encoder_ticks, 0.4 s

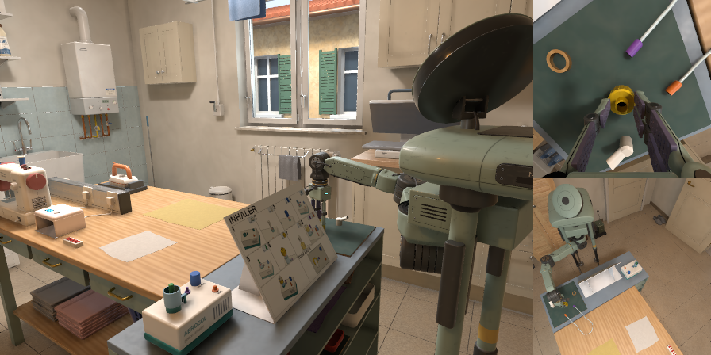R joints 63 97 -81 76 -86 100 -62, 773 -251 859, 0 0 -100, 97 -25 0, 38. Torso joints 574. Base. Camera -123 808 1382, 73 -64 -24, -66 -75 -3
2762,3147,1122,2908,1075,3185,1346,38,574,0,0,2048

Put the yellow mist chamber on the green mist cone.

2762,3147,1122,2907,1075,3185,1345,0,574,0,0,2048
